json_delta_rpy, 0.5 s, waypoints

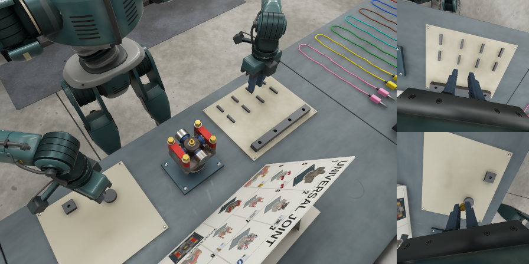R 437 -261 102, 1 -1 -100, -89 -46 -1, 13. L 425 292 114, 0 1 -100, 2 100 1, 24. Base. Camera 761 -211 716, -43 35 -83, 62 78 1

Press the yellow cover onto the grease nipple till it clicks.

{"right": {"position": {"x": 26.9, "y": 182.7, "z": 78.8}, "rotation": {"roll": 0.3, "pitch": 0.1, "yaw": 12.2}, "grip": 0.08}, "left": {"position": {"x": 0.0, "y": -0.2, "z": 0.5}}}
